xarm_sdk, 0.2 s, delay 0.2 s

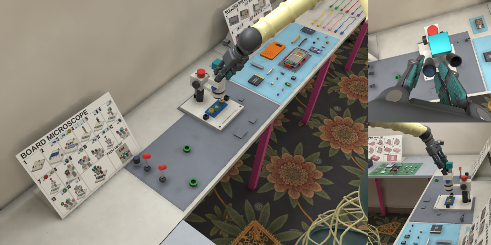R 746 -375 270, 39 -20 -90, -80 -56 -22, 35. Camera 677 793 1204, 13 -67 -73, -98 -20 0
arm.set_servo_cartesian([745.8, -374.9, 269.7, -166.2, -22.3, -60.5])
arm.set_gripper_position(268)

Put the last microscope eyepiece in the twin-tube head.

arm.set_servo_cartesian([749.3, -354.4, 308.5, -167.0, -21.5, -59.1])
